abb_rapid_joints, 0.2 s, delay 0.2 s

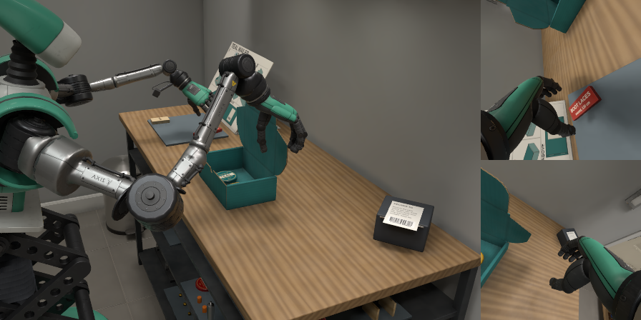R joints 76 46 -29 98 46 -102 33, 606 -300 1015, 0 0 -100, 98 -18 0, 52, tips 15 13 124, 21 80 125, 4 80 125, -13 81 122, -28 83 109. L joints 68 54 -41 71 90 -61 -79, 682 371 857, 47 17 -87, -34 94 0, 85, tips 15 3 124, 21 -97 125, 4 -97 126, -13 -96 122, -28 -98 106. Torso joints 163. Base. Camera 91 -1202 1452, 38 82 -42, 91 -42 1
T_ROB_R: MoveAbsJ [76.4,45.7,-28.7,98.2,46.4,-102.3,33.4], vmax, fine, tool0;
T_ROB_R: g_MoveTo 52.4;
T_ROB_R: Set_thumb [14.8,12.9,124.4];
T_ROB_R: Set_index [21.1,80.1,125.3];
T_ROB_R: Set_middle [3.9,80.5,125.5];
T_ROB_R: Set_ring [-12.7,80.6,121.7];
T_ROB_R: Set_little [-27.6,82.9,109.4];
T_ROB_L: MoveAbsJ [68.4,54.3,-41.0,71.2,89.7,-61.4,-78.7], vmax, fine, tool0;
T_ROB_L: g_MoveTo 84.6;
T_ROB_L: Set_thumb [15.4,3.0,124.1];
T_ROB_L: Set_index [21.0,-96.6,125.1];
T_ROB_L: Set_middle [4.3,-96.6,125.6];
T_ROB_L: Set_ring [-12.7,-96.4,121.6];
T_ROB_L: Set_little [-28.2,-97.6,105.9];
Set_torso [163.3];
Set_base [0.0,0.0,0.0];

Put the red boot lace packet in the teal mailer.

T_ROB_R: g_MoveTo 52.3;
T_ROB_R: Set_thumb [14.3,12.7,124.1];
T_ROB_R: Set_index [21.0,80.4,125.7];
T_ROB_R: Set_middle [3.9,80.6,125.5];
T_ROB_R: Set_ring [-12.6,81.2,121.7];
T_ROB_R: Set_little [-27.6,83.0,109.4];
T_ROB_L: MoveAbsJ [67.8,54.0,-41.0,70.7,89.8,-60.8,-79.6], vmax, fine, tool0;
T_ROB_L: g_MoveTo 82.6;
T_ROB_L: Set_thumb [15.4,0.0,124.1];
T_ROB_L: Set_index [21.0,-93.6,125.1];
T_ROB_L: Set_middle [4.3,-94.5,125.6];
T_ROB_L: Set_ring [-12.6,-94.0,121.6];
T_ROB_L: Set_little [-27.7,-95.7,106.9];
Set_base [0.0,-0.1,0.0];
